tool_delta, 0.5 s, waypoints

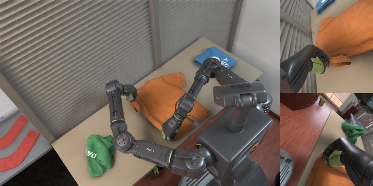R 28 1249 635, 0 100 -1, -82 0 -57, 0, tips 16 43 122, 21 57 125, 5 56 124, -13 52 122, -27 54 109. L -188 1206 867, -8 99 -6, -65 -10 -76, 0, tips 16 -47 121, 21 -60 125, 4 -57 124, -12 -54 121, -28 -56 109. Base. Camera 1290, -9 79 60, 99 12 0

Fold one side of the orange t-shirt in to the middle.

R500501501500500500500t503523489i499483493m499495497r500501500l500501500 L499503502501500500500t502482491i499516494m500505498r500501500l501501500
